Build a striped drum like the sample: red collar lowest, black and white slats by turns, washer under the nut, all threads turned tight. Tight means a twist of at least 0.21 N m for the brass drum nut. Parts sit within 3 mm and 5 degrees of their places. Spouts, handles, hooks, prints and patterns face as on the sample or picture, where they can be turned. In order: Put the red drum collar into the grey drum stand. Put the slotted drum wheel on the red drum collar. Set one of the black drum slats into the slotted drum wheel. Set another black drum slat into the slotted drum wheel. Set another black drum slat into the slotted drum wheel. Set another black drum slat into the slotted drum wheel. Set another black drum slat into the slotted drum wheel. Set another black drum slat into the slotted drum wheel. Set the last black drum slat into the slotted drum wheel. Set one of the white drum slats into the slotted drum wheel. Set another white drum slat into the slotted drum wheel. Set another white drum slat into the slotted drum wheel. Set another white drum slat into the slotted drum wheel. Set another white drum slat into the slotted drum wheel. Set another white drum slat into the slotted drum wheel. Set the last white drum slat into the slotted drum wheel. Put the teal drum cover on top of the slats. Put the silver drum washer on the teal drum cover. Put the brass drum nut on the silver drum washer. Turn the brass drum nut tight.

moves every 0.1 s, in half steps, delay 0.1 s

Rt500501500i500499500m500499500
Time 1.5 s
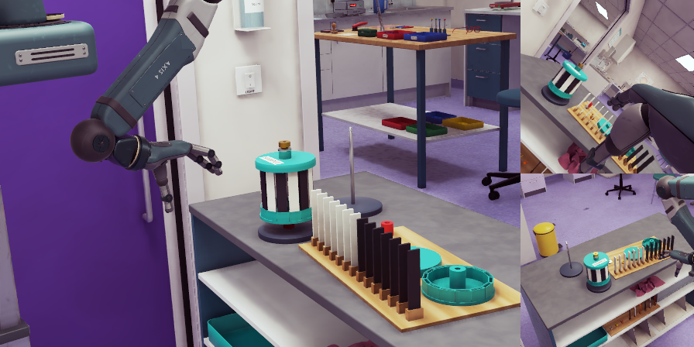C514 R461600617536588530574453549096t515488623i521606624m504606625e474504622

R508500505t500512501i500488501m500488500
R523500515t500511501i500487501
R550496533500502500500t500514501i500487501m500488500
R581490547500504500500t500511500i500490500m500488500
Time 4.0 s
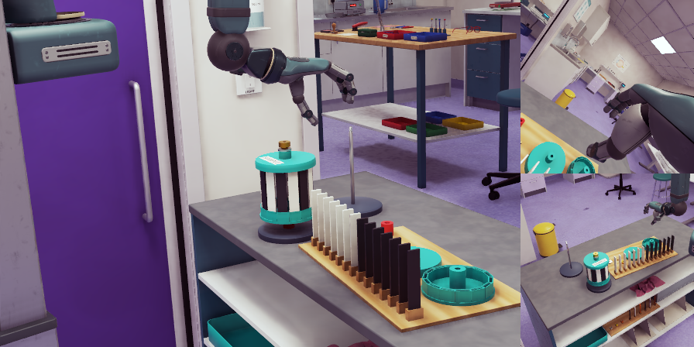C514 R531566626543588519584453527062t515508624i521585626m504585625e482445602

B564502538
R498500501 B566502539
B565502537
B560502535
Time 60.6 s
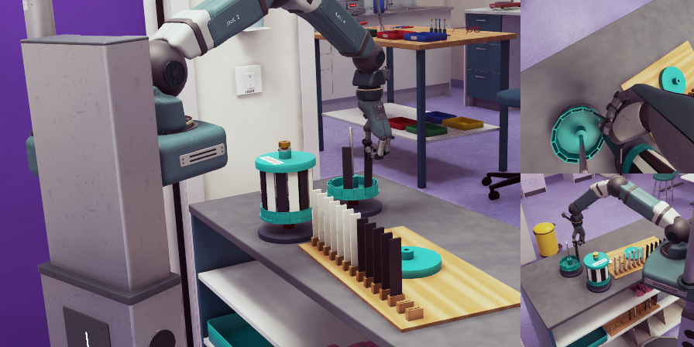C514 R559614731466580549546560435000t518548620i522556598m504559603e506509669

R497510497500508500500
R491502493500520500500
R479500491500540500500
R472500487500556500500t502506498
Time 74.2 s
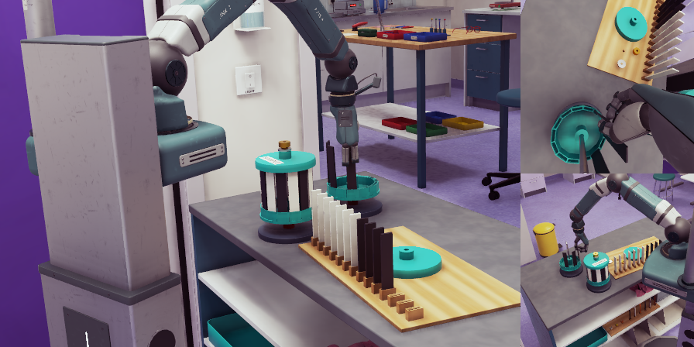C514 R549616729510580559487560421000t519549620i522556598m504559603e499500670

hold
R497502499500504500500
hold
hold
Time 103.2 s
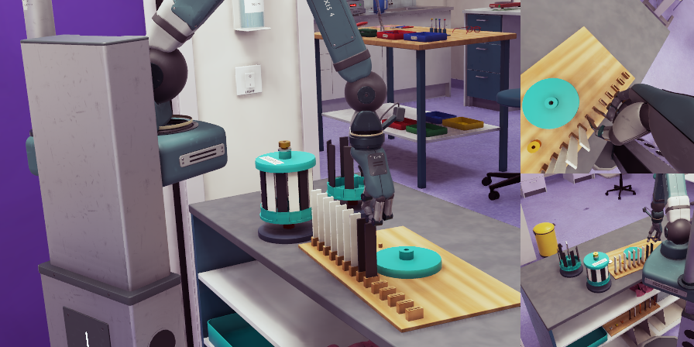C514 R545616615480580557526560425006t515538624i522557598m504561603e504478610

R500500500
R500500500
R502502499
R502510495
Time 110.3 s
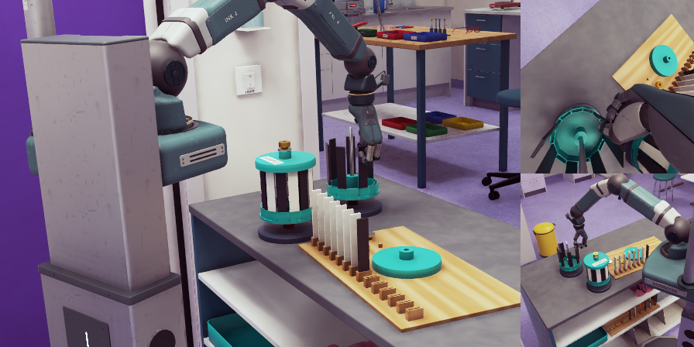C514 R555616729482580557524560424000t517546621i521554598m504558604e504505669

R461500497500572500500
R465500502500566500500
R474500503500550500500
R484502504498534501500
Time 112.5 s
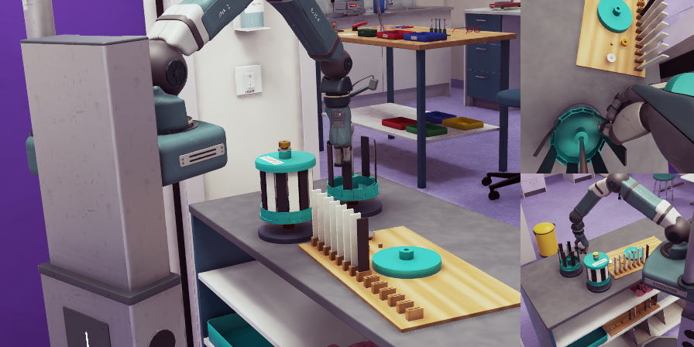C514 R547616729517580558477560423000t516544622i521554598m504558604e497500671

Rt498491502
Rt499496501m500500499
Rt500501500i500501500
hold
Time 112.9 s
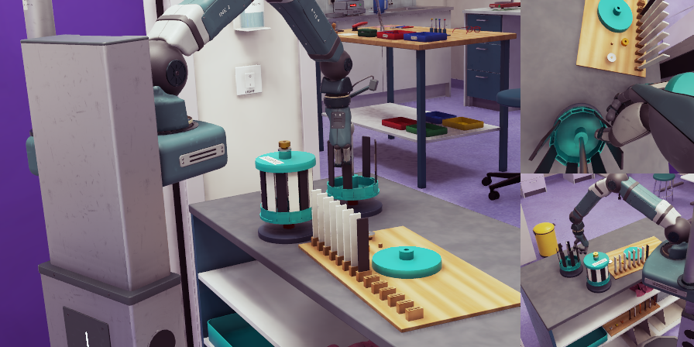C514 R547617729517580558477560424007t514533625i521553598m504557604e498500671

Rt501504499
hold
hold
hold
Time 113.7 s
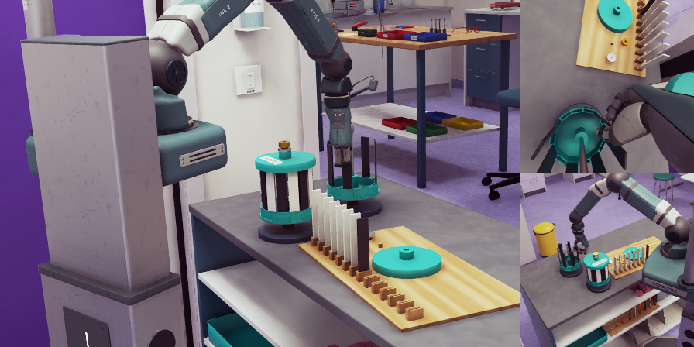C514 R547617729517580558477560424003t515538624i521554598m504557603e498500671

R504454499500498500500
R511452496
R536458489500494500500
R561466480500488500500
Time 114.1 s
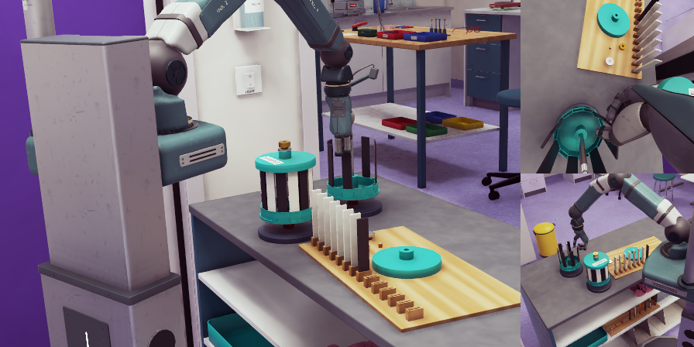C514 R548609728517580558478560423003t515538624i521554598m504557603e496495668

R570478457500482500500
R561488435500478500500
R537498403500474500500
R514508377500470500500
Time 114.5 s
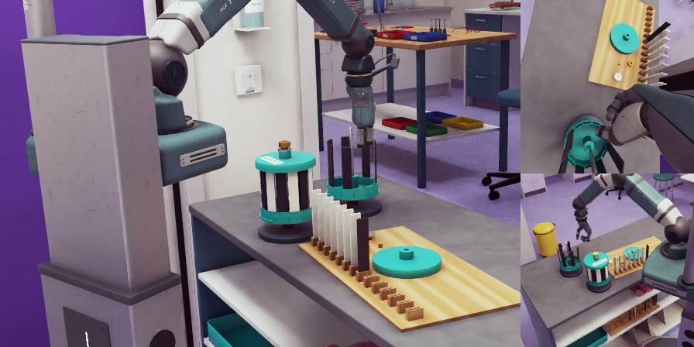C514 R561604720510580559487560421003t515538624i521554598m504557603e501495663

R495516365500470500500
R485520367500472500500
R479522369500476500500
R475522369500478500500
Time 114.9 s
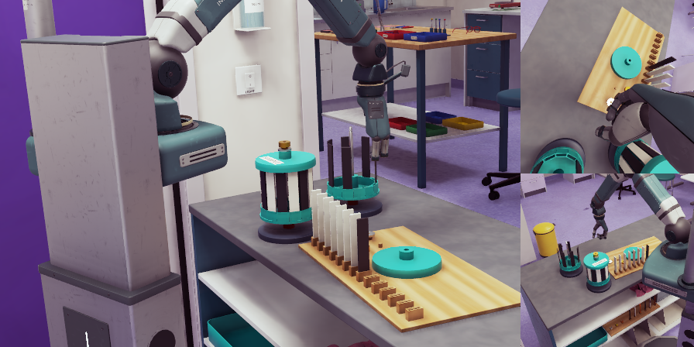C514 R561606694498580560503560420003t515538624i521554598m504557603e503486650

R475522369500480500500
R473520369500480500500
R471518370499482503500
R469516371499484503500
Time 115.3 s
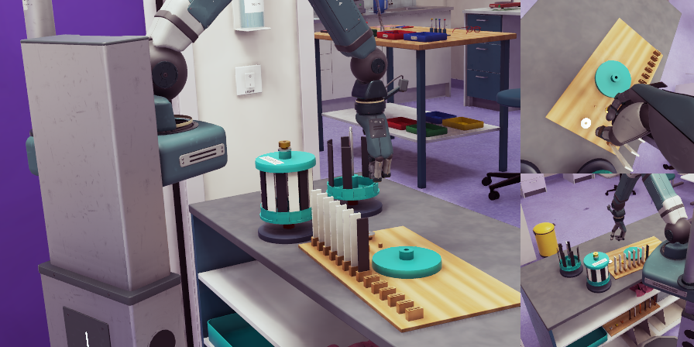C514 R555611667489580559516560422003t515538624i521554598m504557603e503481637

R469514371500486500500
R466514372500488500500
R466512378500490500500
R470512390500492500500
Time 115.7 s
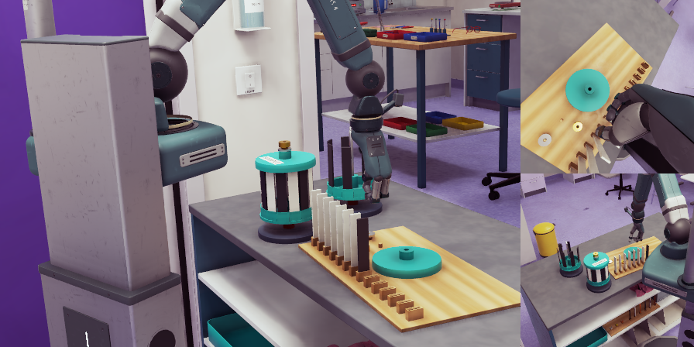C514 R548614640483580558523560424003t515538624i521554598m504557603e503478624

R478512418
R486512450500498500500
R494508479
hold
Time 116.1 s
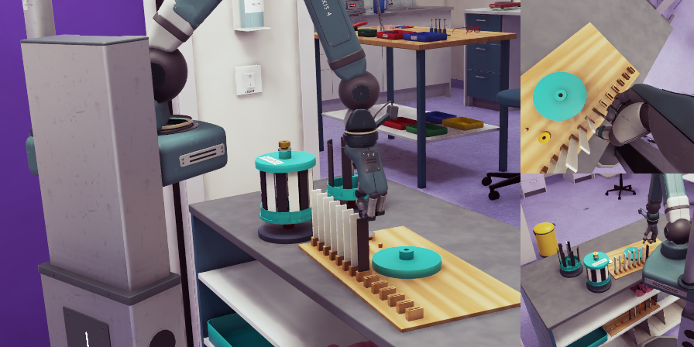C514 R543616622481580557526560425003t515538624i521554598m504557603e504477614

hold
hold
R499512498
R500524494
R500534496
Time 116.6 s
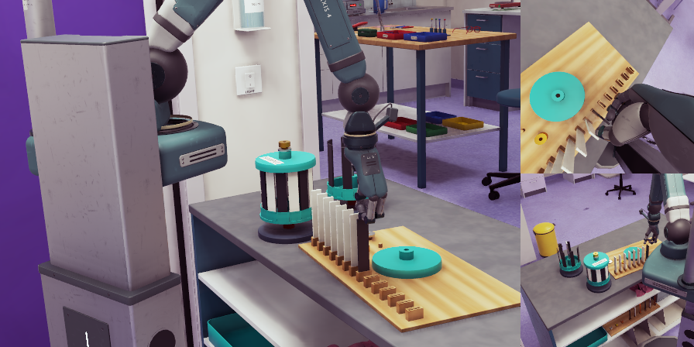C514 R543617622480580557527560425003t515538624i521554598m504557603e504478613

R500538500
R500538504
R498530505
R499516503500498500500
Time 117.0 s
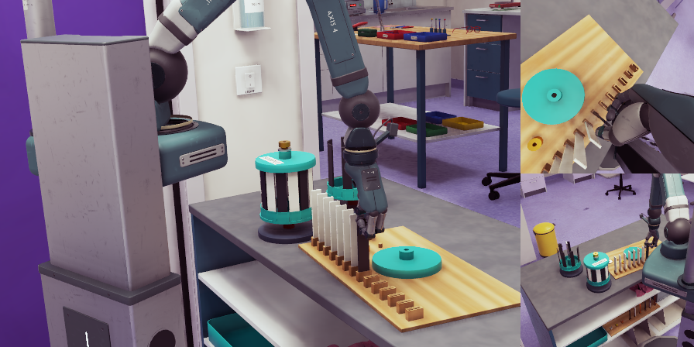C514 R543625621480580557526560425003t515538624i521554598m504557603e510483613

hold
R500500500500500500500
hold
Rt501507498
Rt502509497
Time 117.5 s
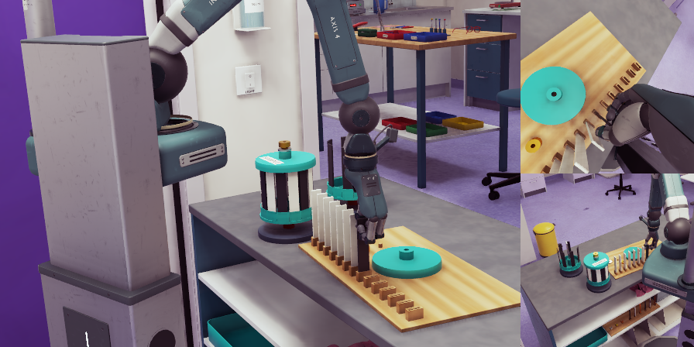C514 R543627622480580557527560425003t515538624i521554598m504557603e511484613

Rt502509497
Rt502509497
Rt501509496
hold
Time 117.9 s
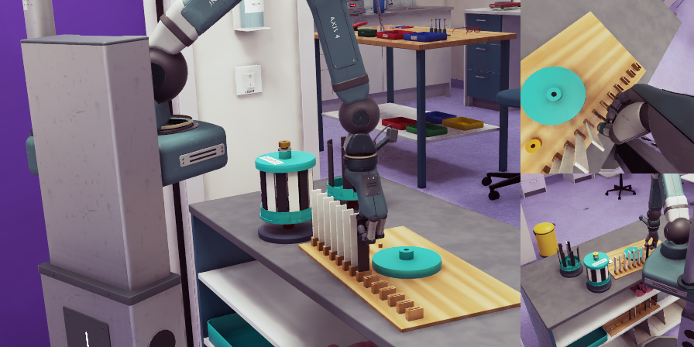C514 R543627622480580557527560425000t517545622i521555598m504558603e511484613

hold
hold
Rt501505498
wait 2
R500490500
R500478500
R504462499
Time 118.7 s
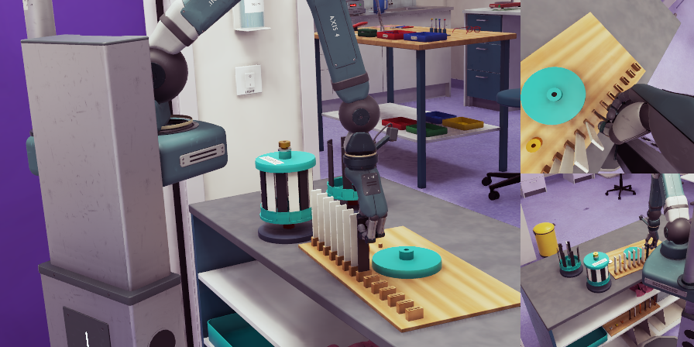C514 R543626622480580557527560425000t517547621i521555598m504558603e511484613

R511452500500502500500
R526446501501506502500
R539448507501506502500
R541458536500500500500
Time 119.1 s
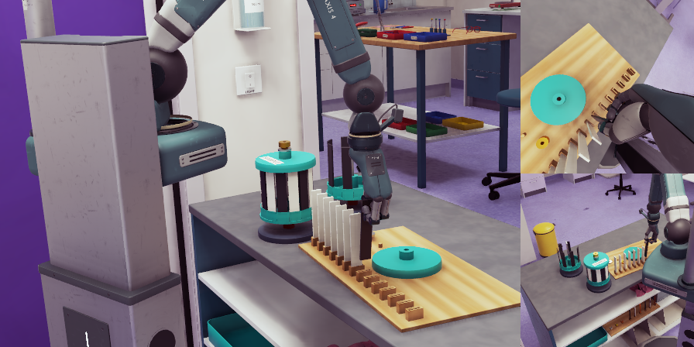C514 R546616622481580557524560424000t517547621i521555598m504558603e505478614

R536470570500494500500
R530480604500488500500
R526486623500486500500
R521490631500484500500t501506498
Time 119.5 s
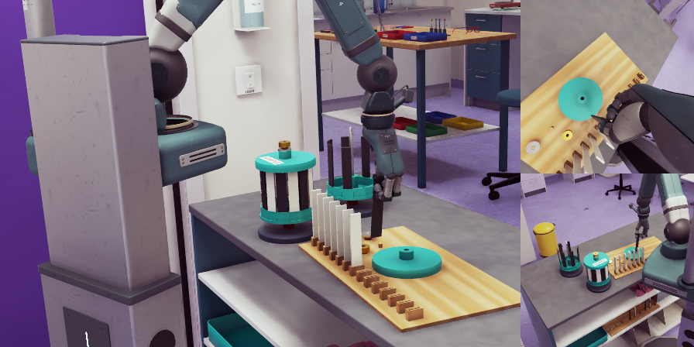C514 R553610638478580556529560425000t517547621i521555598m504558603e503477620

R515494633500484500500
R513498634500486500500
R513500634500488500500
R513498634502488499500
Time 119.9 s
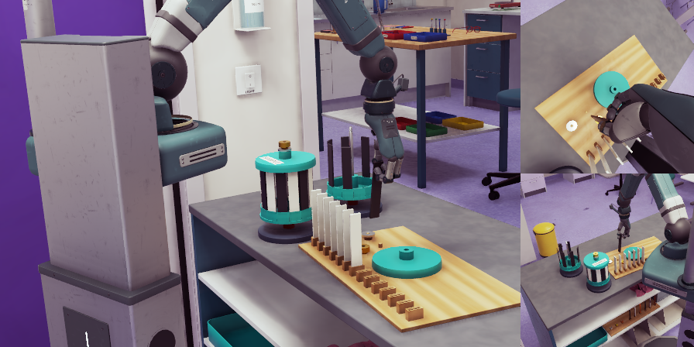C514 R556609665472580553536560429000t517547621i521556598m504558604e504481634

R511498633501490497500
R511500633502492499500
R511500633500492500500
R513498634500494500500
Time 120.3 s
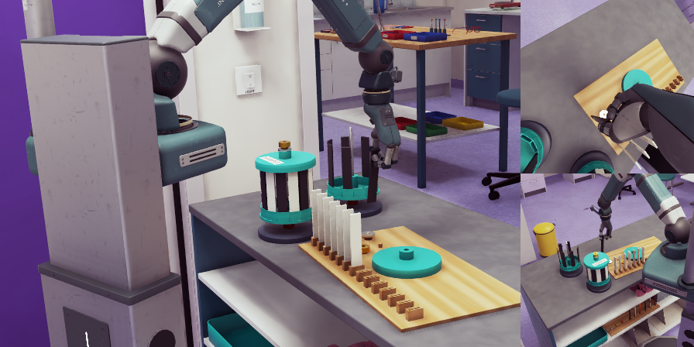C514 R558609692468580551541560432000t517547621i521556598m504558604e505487648

R512498632
R512498626502498499500
R512498613
R505500583502496499500
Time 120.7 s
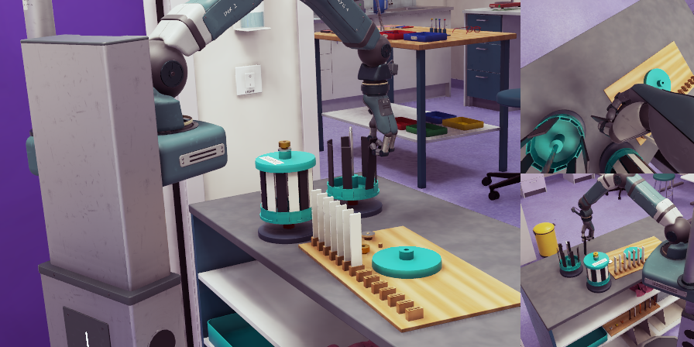C514 R561608719467580550543560433000t517547621i521556598m504558604e506498661

R495502551
R494500524502498499500
hold
hold
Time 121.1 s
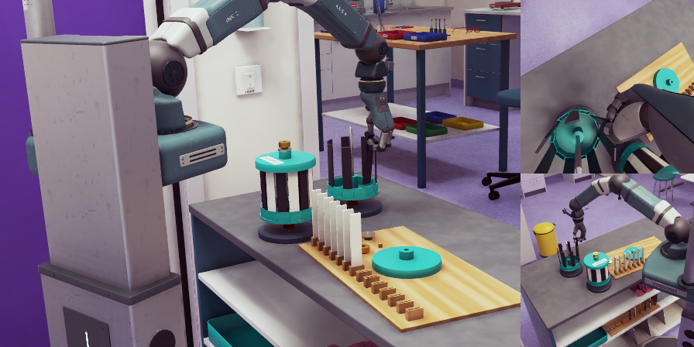C514 R560608729466580550544560434000t517547621i521556598m504558604e506505667

hold
R504506500500498500500
R506510500
R506510500500498500500
R502506499
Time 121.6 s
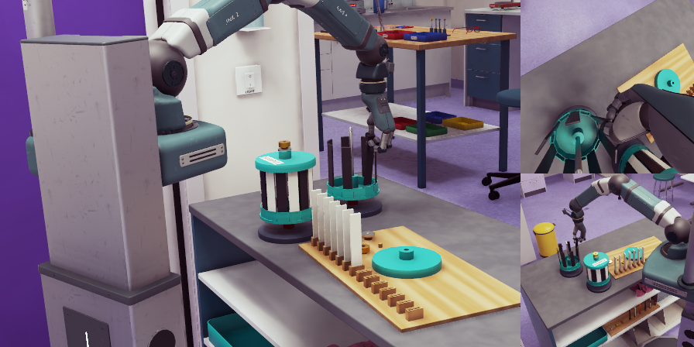C514 R561609729466580549545560434000t517547621i521556598m504558604e506507667

R500508500
R498512501
R497514503
R494514507
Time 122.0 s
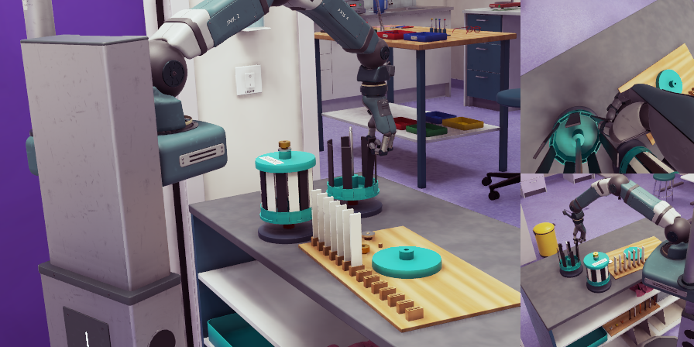C514 R561611729466580549546560434000t517547621i521556598m504558604e507508668

R489512510
R487512511
R490516508
R494516502
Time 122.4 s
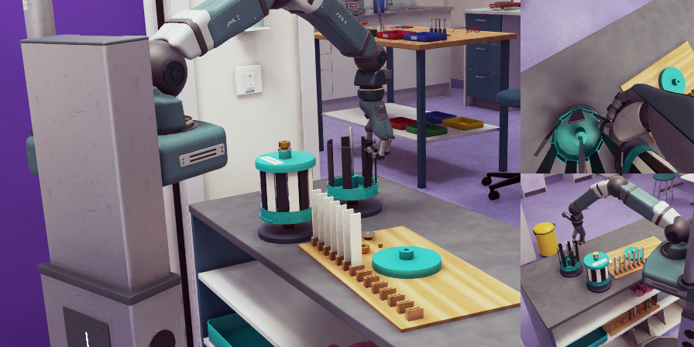C514 R560614731465580549546560434000t517547621i521556598m504559603e506509669

R493510498500510500500t500505498
R487502494500522500500
R477500489500542500500
R470500488500554500500
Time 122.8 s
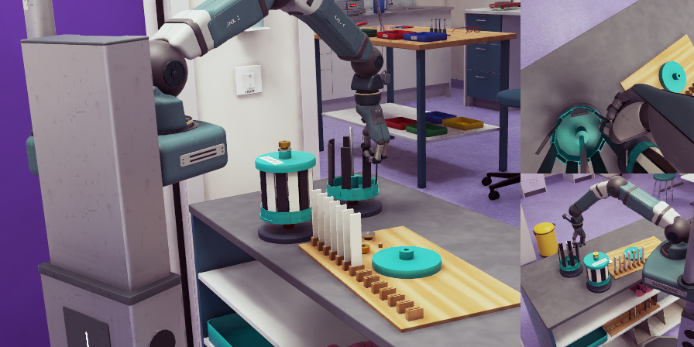C514 R558616731469580552541560431000t517547621i521556598m504559603e506509670

R473500491500548500500
R482500496500534500500
R493502498500518500500
R497500499
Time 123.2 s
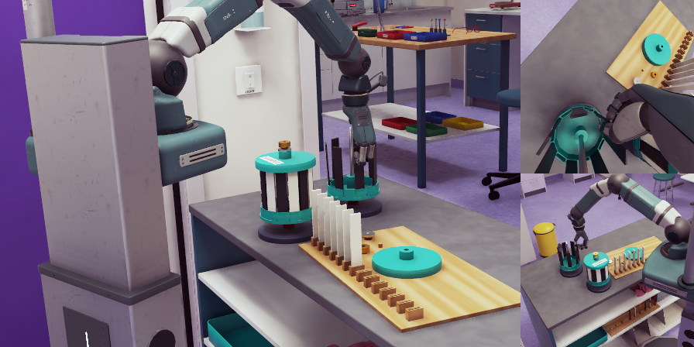C514 R554616729487580559517560422000t517547621i521555598m504559603e502503669

hold
hold
hold
hold
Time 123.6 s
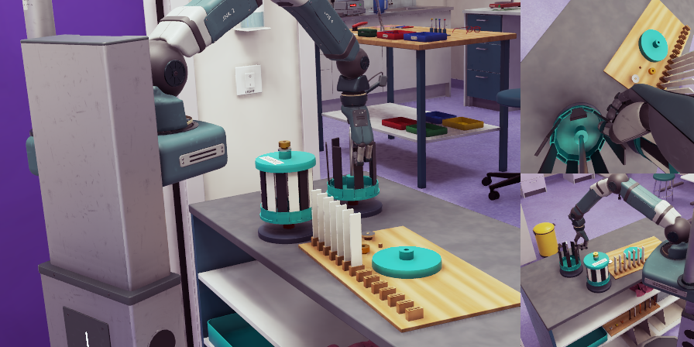C514 R553616729489580559515560422000t517547621i521555598m504559603e502503669

hold
hold
hold
Rt499493503m500499500
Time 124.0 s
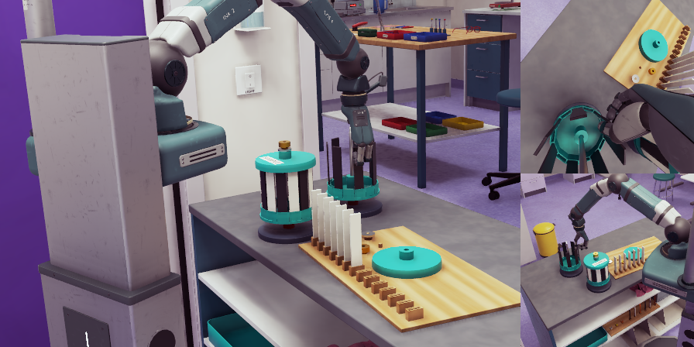C514 R553616729489580559515560422000t517547621i521555598m504559603e502503669

Rt499491503m500499500
Rt499491503m500500499
Rt499492502i500501500m500501500
Rt499496501i500501500
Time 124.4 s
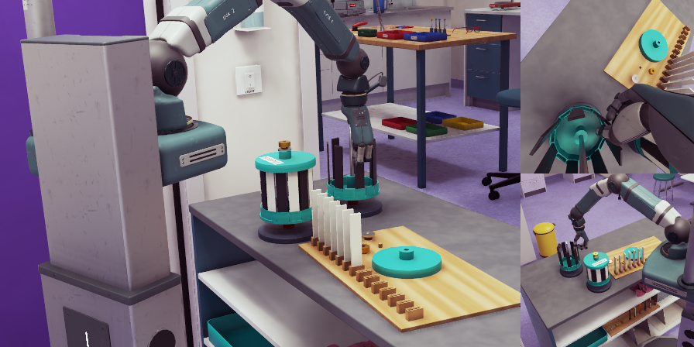C514 R553616729489580559515560422003t516538624i521555598m504558603e502503669

Rt499500500
Rt500502500
hold
hold
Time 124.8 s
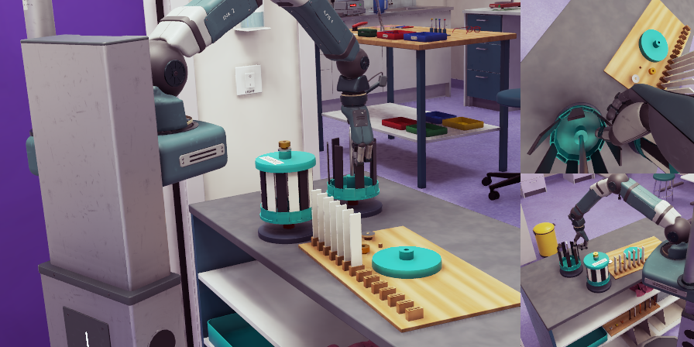C514 R553616729489580559515560422005t515537625i521555598m504559603e502503669

hold
hold
hold
R500482500
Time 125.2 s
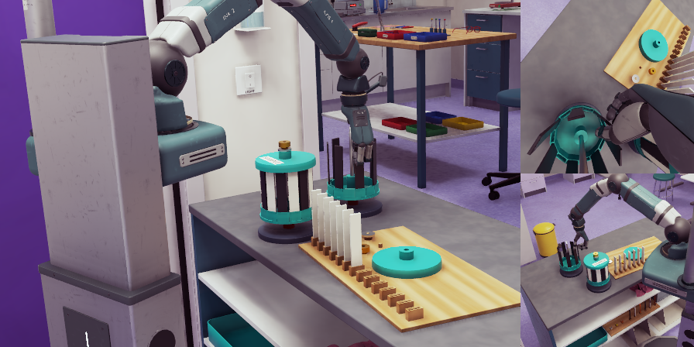C514 R553616729489580559515560422005t515537625i521556598m504559603e502503669

R500464500
R493448498500498500500
R488446496500496500500
R481458488500492500500
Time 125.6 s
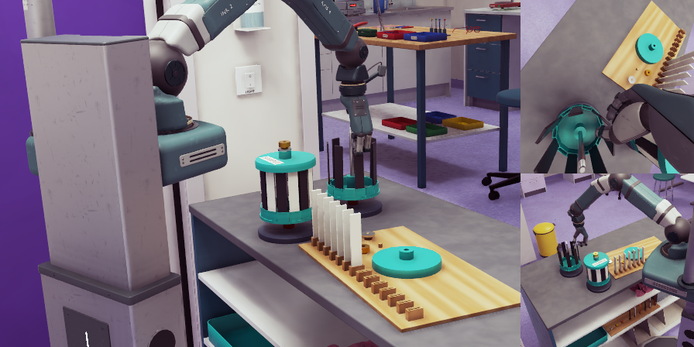C514 R553608729489580559516560422005t515537625i521556598m504559603e500499668

R477478472500488500500
R476492436498486501500
R478500401498484501500
R480504377500486500500
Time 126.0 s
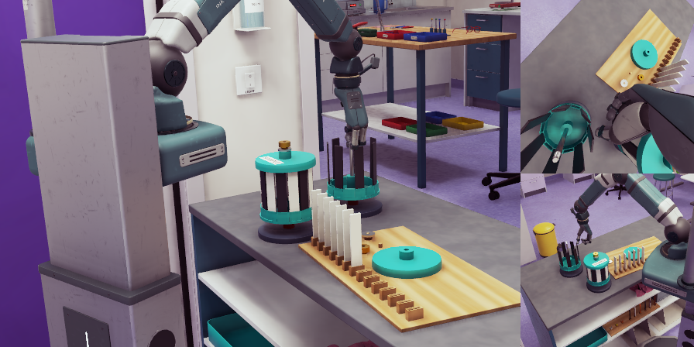C514 R548604720483580558522560423005t515537625i521556598m504559603e497491663

R479506369500488500500
R482508364498490501500
R484510363498490501500
R484512363
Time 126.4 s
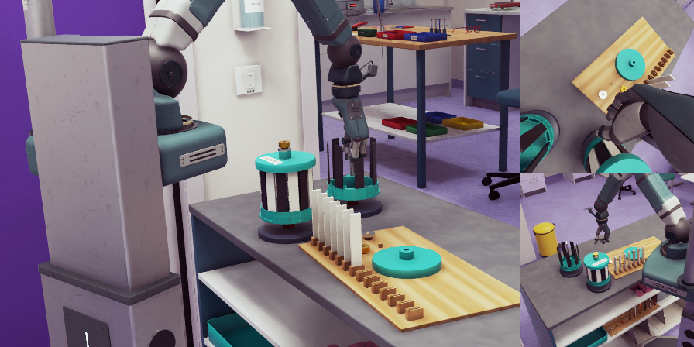C514 R544605692479580556529560425005t515537625i521556598m504559603e496481650

R484512363500496500500
R485512363
R486512364
R489514366499504503500
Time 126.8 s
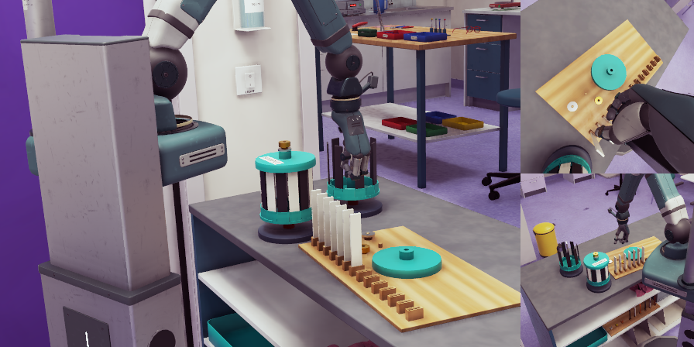C514 R540608664478580556531560426005t515537625i521556598m504559603e496475637

R491518367499506503500
R498524379500508500500
R502530397500506500500
R505530428500504500500
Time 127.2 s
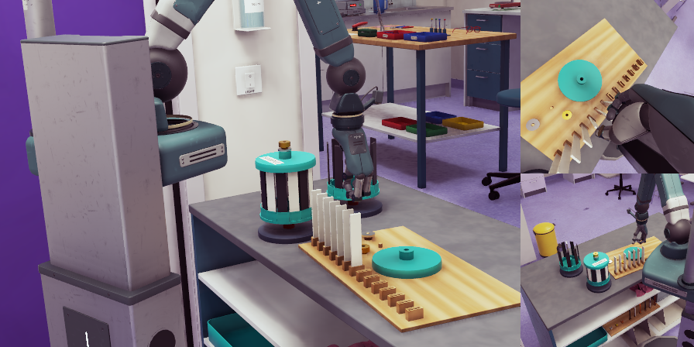C514 R539612638480580557527560425005t515538625i521556598m504559603e498473624

R507528457500504500500
R506516481
hold
R500500500
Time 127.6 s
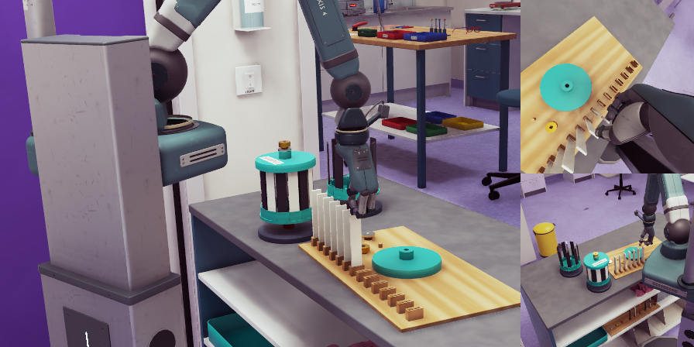C514 R540616630480580557526560424005t515538625i521556598m504559603e503476618

hold
R500502500
R503512497
R504522492
R502534495
